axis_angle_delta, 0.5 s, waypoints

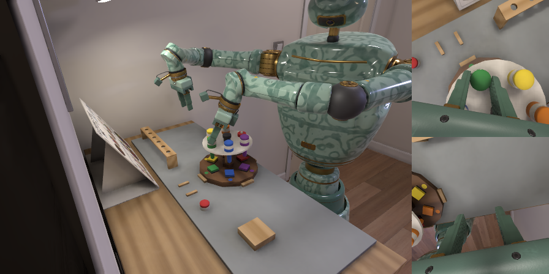R 423 -413 210, -18 3 -98, -18 -98 0, 46. L 501 -180 166, 25 -33 -91, -80 -59 -1, 30. Base. Camera 1019 376 550, -59 -67 -45, -73 68 -5

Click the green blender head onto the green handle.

right position: 0.0 0.0 0.0
left position: -0.1 0.0 -1.5; rotation: 0.76 0.61 -0.23 0.6; gripper: 2.0
base: 0.0 0.0 0.0
